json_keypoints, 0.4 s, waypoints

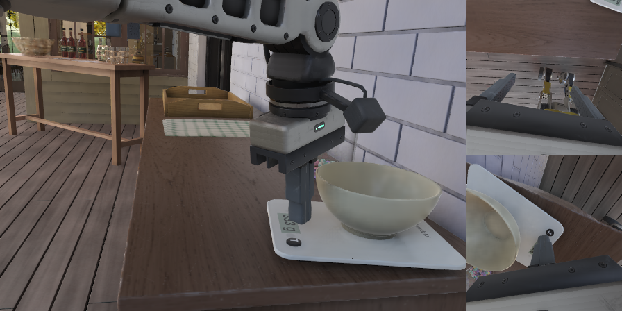R 605 -24 57, 12 11 -99, -70 -70 -17, 0. L 344 210 253, 0 0 -100, 0 -100 0, 110. Camera 513 -442 232, 2 96 -26, 100 -1 6
{"right": {"points": [590.4, -37.7, 175.1, 612.1, -17.1, 58.5, 598.1, -31.1, 55.1]}, "left": {"points": [344.3, 210.4, 372.7, 344.3, 145.4, 252.7, 344.3, 275.4, 252.7]}}

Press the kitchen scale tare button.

{"right": {"points": [590.7, -38.4, 171.1, 612.4, -17.5, 54.5, 598.5, -31.5, 51.1]}, "left": {"points": [344.2, 210.5, 372.7, 344.1, 145.5, 252.8, 344.2, 275.5, 252.7]}}
